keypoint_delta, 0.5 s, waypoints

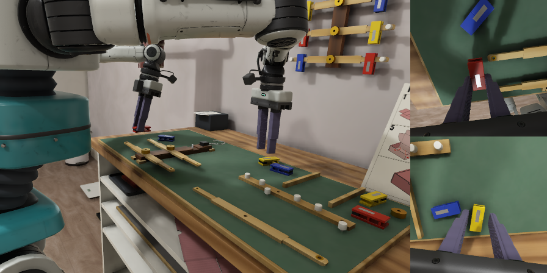R 186 214 796, 0 100 0, -40 0 92, 38. L -226 210 978, -20 97 -14, 59 0 -80, 24. Base. Camera 279, 1 23 97, 100 -4 0

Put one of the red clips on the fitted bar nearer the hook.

R500500500 L505531497495500504503500494 B500500500
